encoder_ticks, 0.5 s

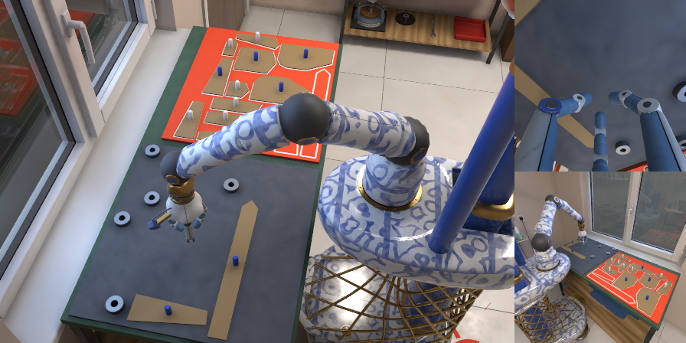R joints -41 49 -30 91 30 49 65, 543 176 79, 0 0 -100, 40 -91 0, 30, tips 0 -23 146, 20 11 146, -20 11 147. Torso joints 520. Base. Camera 235 861 1233, 12 -61 -78, -98 -19 0
1585,2608,1705,3082,2393,2600,2786,30,0,-23,146,20,11,146,-20,11,147,520,0,0,2048

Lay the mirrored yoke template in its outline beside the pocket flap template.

1585,2608,1705,3082,2393,2600,2786,30,0,-23,146,20,12,146,-21,12,147,520,0,100,2049
